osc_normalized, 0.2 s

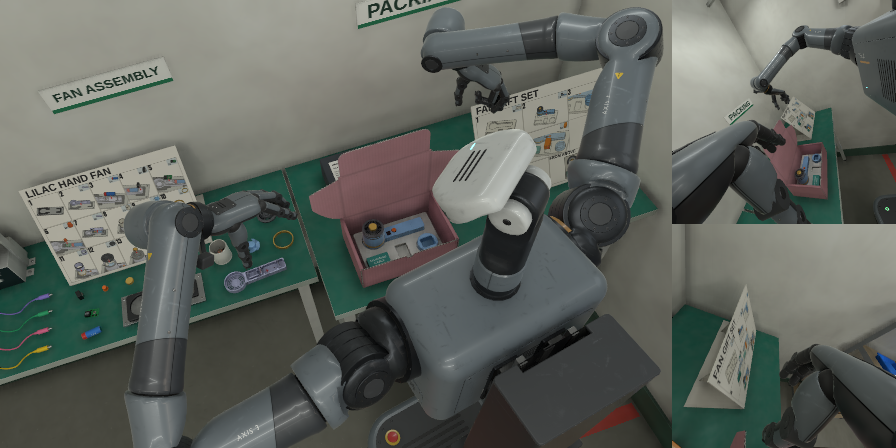R 519 -342 1137, 5 7 -100, -60 -80 -8, 64, tips 16 6 123, 27 87 125, 6 87 125, -13 40 66. L 352 245 1233, -8 -28 -96, -38 90 -23, 96, tips 17 13 122, 29 -106 123, 6 -107 125, -18 -107 121. Base. Camera -209 300 2004, 55 -18 -81, -45 -89 -10

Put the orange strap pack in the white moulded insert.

[0.004, 0.003, 0.001, 0.009, 0.003, 0.013, -0.34, 0.000, 0.000, 0.000, 0.000, 0.000, 0.000, 0.000, 0.000, 0.000, 0.000, 0.000, 0.000, 0.003, 0.000, -0.001, 0.000, 0.000, 0.000, -1.00, 0.000, 0.000, 0.000, 0.000, 0.000, 0.000, 0.000, 0.000, 0.000, 0.000, 0.000, 0.000, 0.292, 0.013, 0.155]
